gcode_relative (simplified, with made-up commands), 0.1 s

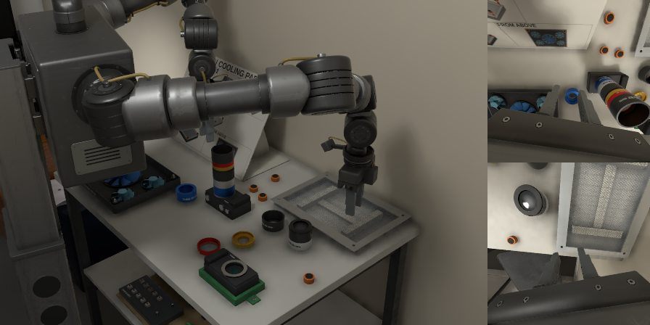R 590 -281 118, 0 0 -100, 82 57 0, 35. L 380 140 163, 0 0 -100, 6 -100 0, 35. Base. Camera -111 -1267 929, 34 80 -50, 91 -41 -3

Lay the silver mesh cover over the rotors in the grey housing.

T1 G91 G1 X4.3 Y-2.3 Z-1.6 A0.0 B0.0 C0.0 S50.5
T2 G91 G1 X11.8 Y-7.6 Z-2.9 A0.0 B0.1 C2.0 S50.4
